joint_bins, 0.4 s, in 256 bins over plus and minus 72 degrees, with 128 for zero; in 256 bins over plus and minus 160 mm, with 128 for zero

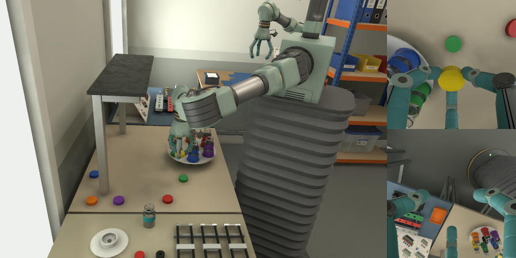R joints 103 86 -73 126 -132 149 49, 294 -428 1222, 0 0 -100, -40 92 0, 73, tips 0 -44 146, 39 22 146, -38 22 146. L joints 65 63 -88 120 -138 93 140, 383 311 937, 1 0 -100, -33 94 0, 32, tips 0 24 146, 21 -12 146, -21 -11 146. Torso joints 495. Base. Camera -57 1203 1539, 36 -82 -44, -90 -43 7

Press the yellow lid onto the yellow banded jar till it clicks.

128 128 128 128 128 128 128 131 128 128 128 128 128 128 128 128 128 139 104 130 117 130 143 131 31 128 128 128 128 128 128 128 128 128 128 128 128 128
